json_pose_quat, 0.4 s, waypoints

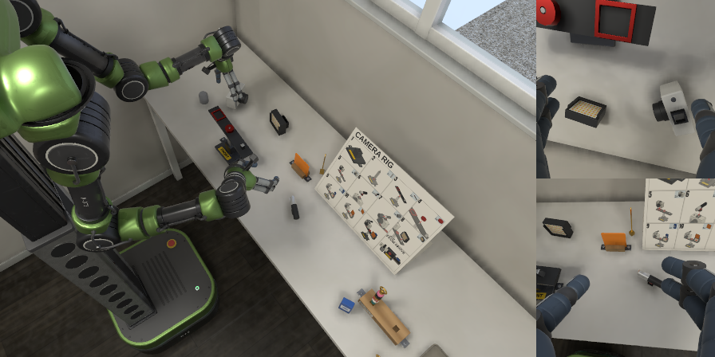R 474 -220 1088, 75 14 -64, 18 -98 0, 69, tips 0 -44 146, 12 42 147, -12 42 147. L 601 222 1006, -1 -20 -98, -3 98 -20, 126, tips 0 74 145, 12 -73 147, -12 -73 147. Base. Camera 118 -778 2124, 29 44 -85, 83 -55 0
{"right": {"position": [0.474, -0.220, 1.088], "rotation": [0.038, -0.903, -0.082, -0.420], "gripper": 0.069, "thumb": [0.000, -0.044, 0.146], "index": [0.012, 0.042, 0.147], "middle": [-0.012, 0.042, 0.147]}, "left": {"position": [0.601, 0.222, 1.006], "rotation": [0.008, 0.012, -0.995, 0.101], "gripper": 0.126, "thumb": [0.000, 0.074, 0.145], "index": [0.012, -0.073, 0.147], "middle": [-0.012, -0.073, 0.147]}, "base": [0.000, 0.000, 0.000]}

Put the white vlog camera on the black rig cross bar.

{"right": {"position": [0.474, -0.219, 1.088], "rotation": [0.039, -0.903, -0.082, -0.420], "gripper": 0.070, "thumb": [0.000, -0.044, 0.145], "index": [0.012, 0.043, 0.147], "middle": [-0.012, 0.043, 0.147]}, "left": {"position": [0.601, 0.223, 1.005]}, "base": [0.026, 0.096, -0.134]}
